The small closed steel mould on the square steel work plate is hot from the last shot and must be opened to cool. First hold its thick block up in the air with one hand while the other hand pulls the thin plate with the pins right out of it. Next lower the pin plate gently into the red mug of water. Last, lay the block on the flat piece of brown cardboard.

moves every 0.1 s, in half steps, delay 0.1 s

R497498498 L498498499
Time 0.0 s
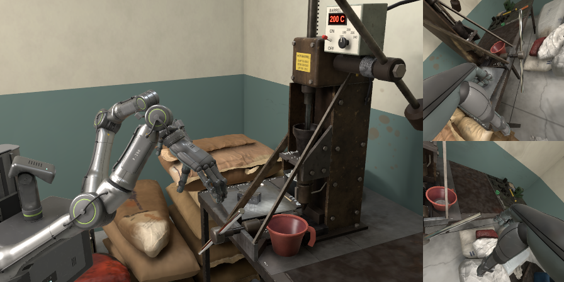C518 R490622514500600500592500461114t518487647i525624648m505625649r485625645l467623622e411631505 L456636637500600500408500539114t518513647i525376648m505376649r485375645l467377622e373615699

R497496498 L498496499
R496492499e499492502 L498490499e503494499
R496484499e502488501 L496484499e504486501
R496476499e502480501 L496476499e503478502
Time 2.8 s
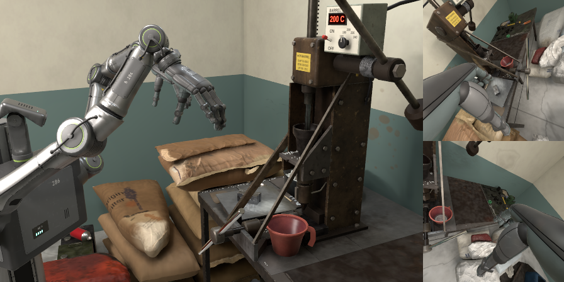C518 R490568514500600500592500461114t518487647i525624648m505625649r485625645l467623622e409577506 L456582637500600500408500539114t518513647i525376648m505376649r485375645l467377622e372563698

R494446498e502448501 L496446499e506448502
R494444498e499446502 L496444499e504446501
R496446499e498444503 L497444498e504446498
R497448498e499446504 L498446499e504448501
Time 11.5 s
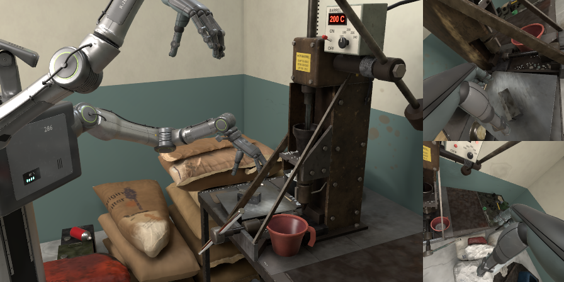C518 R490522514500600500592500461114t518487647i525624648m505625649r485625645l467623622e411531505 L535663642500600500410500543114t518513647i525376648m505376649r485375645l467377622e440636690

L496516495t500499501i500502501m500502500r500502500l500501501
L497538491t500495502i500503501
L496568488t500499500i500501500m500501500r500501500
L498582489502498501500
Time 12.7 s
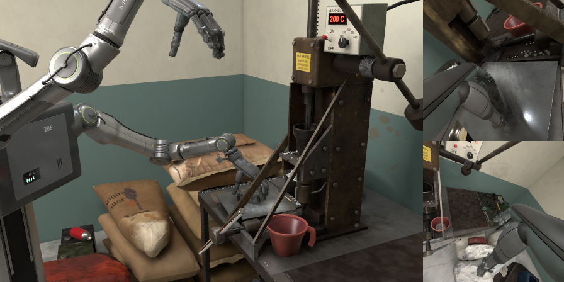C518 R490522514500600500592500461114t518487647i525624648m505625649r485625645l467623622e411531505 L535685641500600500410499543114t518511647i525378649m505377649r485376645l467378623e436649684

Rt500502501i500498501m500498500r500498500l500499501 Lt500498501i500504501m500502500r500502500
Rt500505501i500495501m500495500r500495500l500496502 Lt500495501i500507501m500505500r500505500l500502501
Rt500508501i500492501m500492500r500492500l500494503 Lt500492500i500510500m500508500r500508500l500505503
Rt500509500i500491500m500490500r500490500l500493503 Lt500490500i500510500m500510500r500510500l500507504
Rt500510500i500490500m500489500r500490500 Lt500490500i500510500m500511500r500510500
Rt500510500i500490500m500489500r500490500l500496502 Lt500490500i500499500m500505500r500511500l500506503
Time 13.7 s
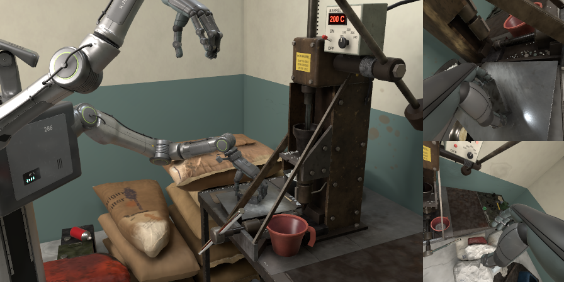C518 R490522514500600500592500461078t518508648i525604650m505604649r485604645l467609629e411531505 L535685641500600500410499543090t518495648i525389649m505385649r485397645l467392629e435649684

Rt500499500i500497500m500496500r500497500l499503499 Lt503454493i499527499m500517499
Rm500498500l499499500 Lt503453492i499528499m500518499
R495498497l499498500 L498494499t503453492r500502500l499500500
R507498490499496494500l500499500 L498480499
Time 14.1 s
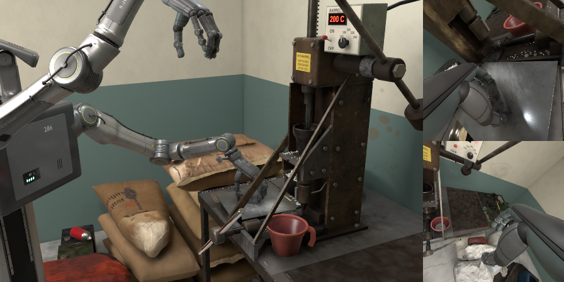C518 R490522514500600500592500461072t518511648i525601650m505601649r485602645l468604630e411531505 L535685641499600501410499543087t518494648i525391649m505387649r485394645l467394630e436649684

R522496481498488489500l499504498 L498462499l500499500
R541494467496480481500l499504498 L496432495498500499500
R553490456493474474500 L491404489498502496500
R559488450491472470500 L471382471496508495500
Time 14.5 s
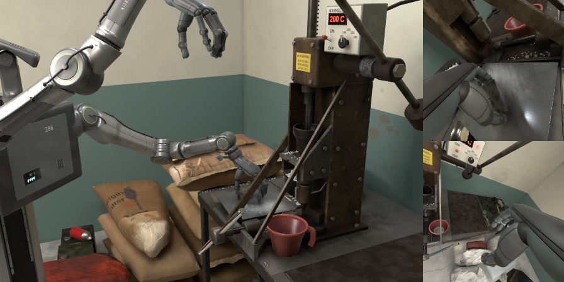C518 R495522511505600498594495467072t518511648i525601650m505601649r485601645l468599632e412532502 L535682641499600500410499543087t518493649i525390649m504387649r485396645l467394630e436647685

R563490448492470468500 L451382451493512493500
R559494450492470468500 L434392433488516492500
R549500451493470467500 L425406422487518491500
R531508449493472467500 L421414417487520491500
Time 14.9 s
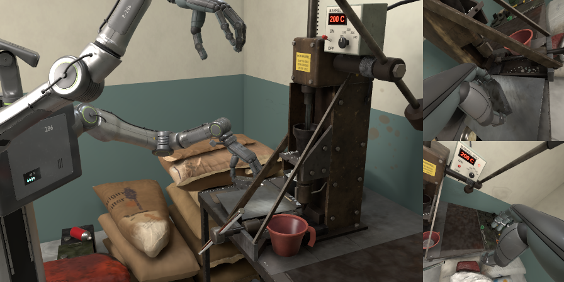C518 R507520503523597496596477485072t518511648i525601650m505601649r485601645l468599632e414536495 L529664633503600496412504548087t518493649i525390649m504387649r485396645l467393630e437640691

R513518448494474465500 L421416417487520491500
R489528452495476468500 L428422417487518491500
R471534457497478469500 L436428419487518491500
R456538461497478472500 L445434420488516492500
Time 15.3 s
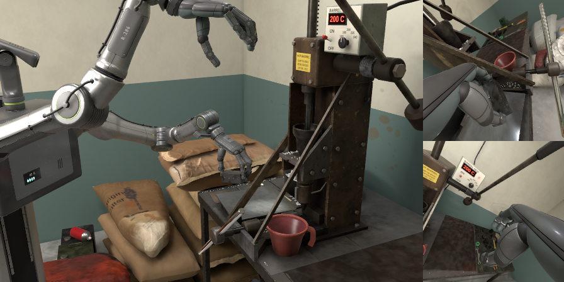C518 R513522494542591497591458501072t518511648i525601650m505601649r485601645l468599632e418553481 L516651619508599488419513557087t518494649i525391649m504387649r485396645l467393630e435636695

R445544464497480472500 L451438422488516492500
R433548463497482472500 L455440420490516493500
R422556463498482470500 L457440412490516493500
R412560459498480470500 L460438401490516493500
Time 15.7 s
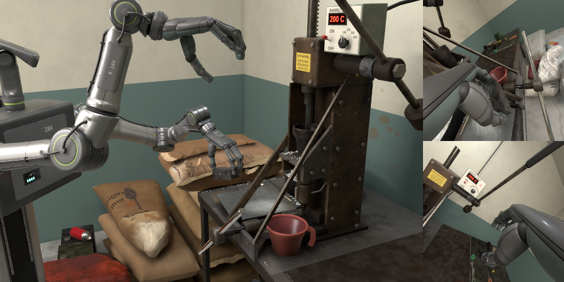C518 R506529488558581500581442513072t518511648i525601650m505601649r485601645l468599632e419575467 L507642605511598481425521563087t518494649i525391649m504387649r485396645l467393630e438637692

R403568458498478470500 L462438391488518492500
R399574457498478467500 L466438384488518492500
R398580462497478465500 L468440381488518492500t501453492
R400584470497478465500 L468440381488518492500
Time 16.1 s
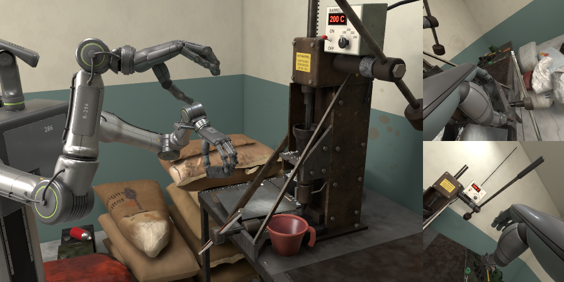C518 R491540482573568506565428523072t518511648i525601650m505601649r485601645l468599632e411599450 L501633586512596474433528569087t518494649i525391649m504387649r485396645l467393630e447642677

R404590482494478465500 L467440380490518493500
R409596493494478465500 L467438380491518492500
R417602505493480464500 L467438380491518492500
R425606515494480462500 L467438380491518492500
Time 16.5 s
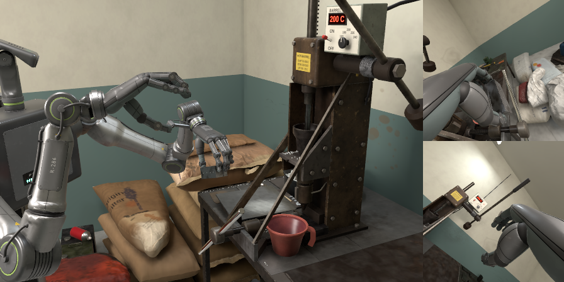C518 R476555478585551514544417533072t518511648i525601650m505601649r485601645l468599632e394625435 L496624565513593467442534574087t517494649i525391649m504387649r485396645l467393630e455647653

R434608528493482464500 L466440381491516492500
R441610538492482466500 L466440381491516492500
R447610544493484467500 L463440382491516492500
R451610549493484467500 L465438383491518492500
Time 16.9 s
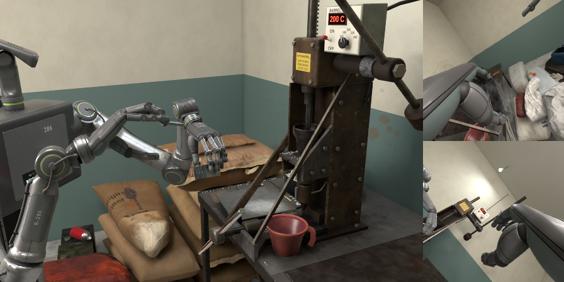C518 R464573482592532521521411541072t518511648i525601650m505601649r485601645l468599632e376652437 L491615543513591461452540578087t517494649i525391649m504387649r485396645l467393630e459649626

R455606550492486468500 L464440388491516492500
R459600547493488471500 L467442394493514493500
R475590546493490474500 L469448403493514493500
R509576549494490477500 L470452411493512493500
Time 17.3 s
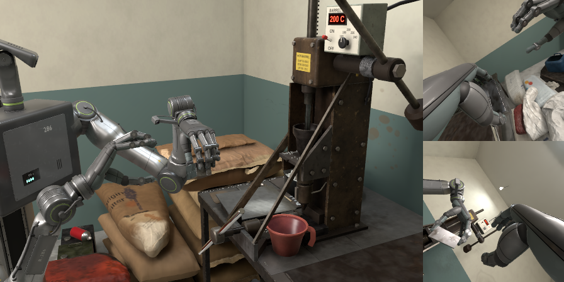C518 R457591491595514527500412547072t518511648i525601650m505601649r485601645l468599632e362675454 L486606523513589456461546580087t517494649i525391649m504387649r485396645l467393630e458646602

R539558550495492482500 L474456423494512494500t504453492
R557534545 L480460436494508494500
R553514533 L485468454496506495500
R531502518 L488478475
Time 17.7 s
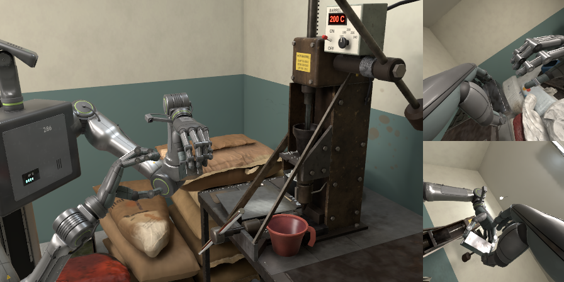C518 R461602499595504531487414549072t518511648i525601650m505601649r485601645l468599632e361684473 L481600507512587453469549582087t518494649i525391649m504387649r485396645l467393630e455642586

hold
hold
hold
hold
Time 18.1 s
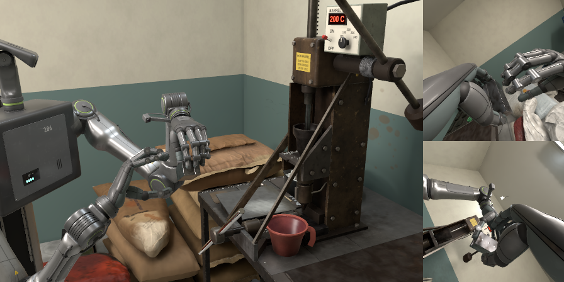C518 R466603500595504531487414549072t518511648i525601650m505601649r485601645l468599632e364683476 L480598504513587452470550581087t518494649i525391649m504388649r485396645l467393630e454641582

hold
hold
R496496502 L497490505
R495494504 L496490507t501452491
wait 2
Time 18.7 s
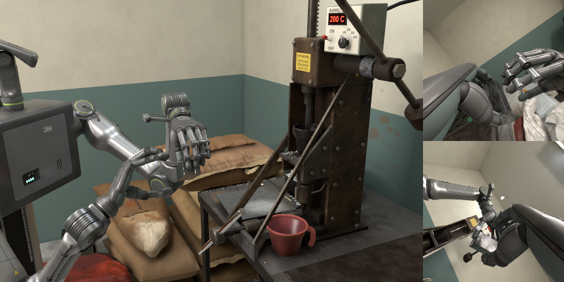C518 R465602501595504532487414549072t518511648i525601650m505601649r485601645l468599632e364683476 L481598504513586451470550581087t518494649i525391649m504388649r485396645l467393630e454641583

hold
R523498513i500501500m500499500r500499500l499507498
R549498523498500499500t500504500i500498500m500496500r500496500l499504498
R563498527t500507500i500494500m500492500r500492500l499500498
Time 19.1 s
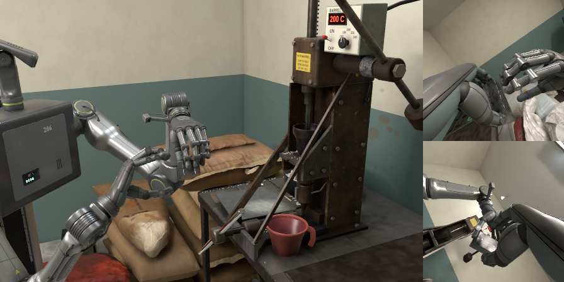C518 R467602501595504532487414549072t518511648i525601650m505600649r485601645l468601631e365683477 L480598504513586451470550581087t517494648i525392649m504388649r485396645l467393630e454641583

R556498525t500510500i500491500m500490500r500490500l499495499
R532498517t500511500i500490500m500489500r500489500l499495498
Rt500510500i500489500m500489500r500490500l500494499
Rt500510500i500489500m500489500r500489500l500492500
